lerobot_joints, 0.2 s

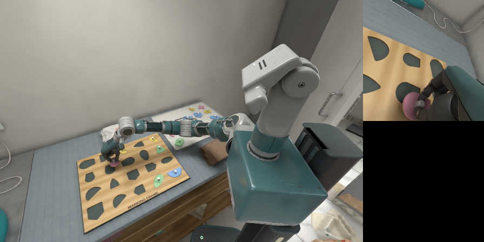R joints 45 40 -35 91 46 -74 14, 634 -210 65, -2 -1 -100, 97 24 -3, 2, tips 15 35 124, 16 59 126, 7 45 64, -10 42 57, -21 41 53. Torso joints 650. Base. Camera 246 315 735, 6 -80 -60, -100 -9 2
{"j1.pos": 44.7, "j2.pos": 40.1, "j3.pos": -34.9, "j4.pos": 90.9, "j5.pos": 46.4, "j6.pos": -74.4, "j7.pos": 13.7, "grip.pos": 2, "thumb_x.pos": 15.1, "thumb_y.pos": 35.0, "thumb_z.pos": 124.1, "index_x.pos": 16.3, "index_y.pos": 58.5, "index_z.pos": 125.6, "middle_x.pos": 6.7, "middle_y.pos": 45.1, "middle_z.pos": 64.2, "ring_x.pos": -9.8, "ring_y.pos": 41.9, "ring_z.pos": 57.5, "little_x.pos": -21.4, "little_y.pos": 41.1, "little_z.pos": 52.5, "t1.pos": 650.3, "forward.pos": 0.0, "left.pos": 0.0, "turn_left.pos": 0.0}

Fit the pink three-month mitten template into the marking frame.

{"j1.pos": 46.8, "j2.pos": 36.3, "j3.pos": -36.8, "j4.pos": 85.2, "j5.pos": 47.8, "j6.pos": -71.4, "j7.pos": 7.1, "grip.pos": 0, "thumb_x.pos": 15.5, "thumb_y.pos": 41.7, "thumb_z.pos": 122.3, "index_x.pos": 17.2, "index_y.pos": 51.4, "index_z.pos": 123.5, "middle_x.pos": 6.6, "middle_y.pos": 45.0, "middle_z.pos": 64.1, "ring_x.pos": -9.9, "ring_y.pos": 42.0, "ring_z.pos": 57.2, "little_x.pos": -21.1, "little_y.pos": 41.1, "little_z.pos": 52.5, "t1.pos": 650.3, "forward.pos": 0.0, "left.pos": 0.0, "turn_left.pos": 0.0}
